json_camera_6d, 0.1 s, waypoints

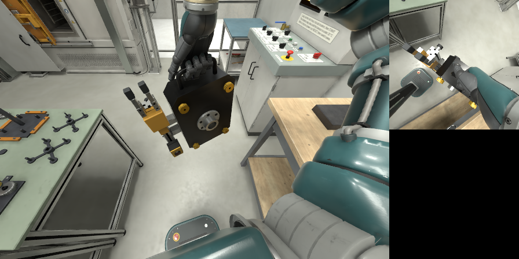R 8 -99 307, 25 91 31, -40 -20 90, 0, tips 55 100 78, 23 51 64, 5 47 59, -12 45 56, -28 42 59. Base. Head -17 52. Camera 1420, 0 -61 -79
{"arm": {"position": [0.008, -0.099, 0.307], "rotation": [-0.883, 0.351, -0.312, -0.396, -0.198, 0.896], "gripper": 0.000, "thumb": [0.055, 0.100, 0.078], "index": [0.023, 0.051, 0.064], "middle": [0.005, 0.047, 0.059], "ring": [-0.012, 0.045, 0.056], "little": [-0.028, 0.042, 0.059]}, "base": [0.000, 0.000, 0.000], "head": [-0.295, 0.908]}

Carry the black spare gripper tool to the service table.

{"arm": {"position": [0.006, -0.108, 0.298], "rotation": [-0.880, 0.365, -0.303, -0.408, -0.257, 0.876], "gripper": 0.000, "thumb": [0.055, 0.100, 0.078], "index": [0.023, 0.051, 0.060], "middle": [0.005, 0.048, 0.057], "ring": [-0.012, 0.047, 0.054], "little": [-0.028, 0.042, 0.058]}, "base": [0.006, -0.002, 0.001], "head": [-0.294, 0.908]}
